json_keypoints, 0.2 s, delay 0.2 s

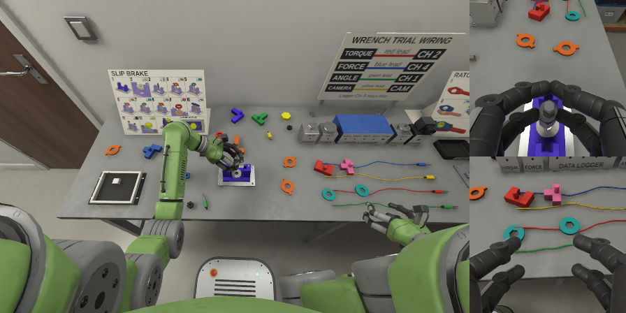R 313 -464 139, 74 0 -67, 0 -100 0, 55, tips 18 -36 146, 18 35 146, -18 35 146, -18 -36 146. L 497 2 127, 2 -78 -63, -100 -3 0, 0, tips 18 8 142, 18 -4 141, -18 -15 145, -18 15 145. Base. Head 2 57. Camera 102 1 761, 55 2 -84, 4 -100 0
{"right": {"points": [224.0, -463.5, 218.7, 313.4, -426.1, 138.5, 313.3, -501.4, 138.7], "thumb": [18.4, -35.9, 146.4], "index": [18.4, 35.5, 146.4], "middle": [-18.4, 35.5, 146.4], "ring": [-18.4, -35.5, 146.4]}, "left": {"points": [494.2, 95.1, 202.5, 487.1, 1.8, 126.8, 507.1, 2.4, 126.8], "thumb": [18.4, 7.7, 142.3], "index": [18.4, -4.0, 141.0], "middle": [-18.4, -14.9, 145.4], "ring": [-18.4, 15.5, 145.5]}, "base": [0.0, 0.0, 0.000], "head": [0.035, 0.991]}

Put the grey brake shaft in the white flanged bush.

{"right": {"points": [224.0, -463.4, 218.7, 313.4, -425.9, 138.5, 313.4, -501.5, 138.8], "thumb": [18.4, -36.0, 146.4], "index": [18.4, 35.6, 146.4], "middle": [-18.4, 35.6, 146.4], "ring": [-18.4, -35.7, 146.4]}, "left": {"points": [494.0, 93.4, 190.1, 484.0, 0.3, 114.1, 508.1, 0.9, 114.0], "thumb": [18.4, 9.5, 143.0], "index": [18.4, -6.3, 141.8], "middle": [-18.4, -4.7, 141.6], "ring": [-18.4, 5.4, 141.7]}, "base": [0.1, 0.0, 0.000]}
